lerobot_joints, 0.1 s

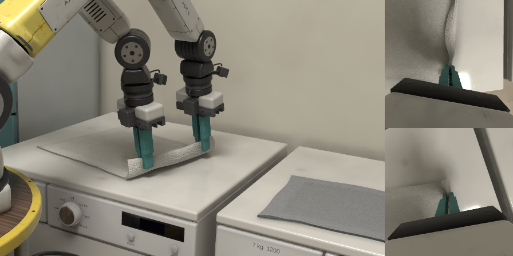R joints 10 40 -4 92 -9 34 2, 692 -300 38, 21 -3 -98, -16 -99 -1, 6. L joints -47 46 -1 98 -18 35 40, 498 -253 38, 16 -5 -99, -35 -94 -1, 5. Camera -547 -885 458, 86 43 -27, 46 -89 5
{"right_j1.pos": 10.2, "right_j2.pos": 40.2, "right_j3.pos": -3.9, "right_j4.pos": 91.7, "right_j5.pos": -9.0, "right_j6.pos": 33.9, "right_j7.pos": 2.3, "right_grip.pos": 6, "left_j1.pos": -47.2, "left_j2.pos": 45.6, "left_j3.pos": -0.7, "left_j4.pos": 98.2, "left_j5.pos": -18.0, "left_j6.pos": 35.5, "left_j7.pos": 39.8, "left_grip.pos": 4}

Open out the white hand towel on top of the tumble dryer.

{"right_j1.pos": 11.3, "right_j2.pos": 41.2, "right_j3.pos": -3.7, "right_j4.pos": 92.6, "right_j5.pos": -9.3, "right_j6.pos": 31.2, "right_j7.pos": 1.3, "right_grip.pos": 36, "left_j1.pos": -47.0, "left_j2.pos": 47.4, "left_j3.pos": -0.3, "left_j4.pos": 97.4, "left_j5.pos": -17.9, "left_j6.pos": 34.7, "left_j7.pos": 39.3, "left_grip.pos": 36}
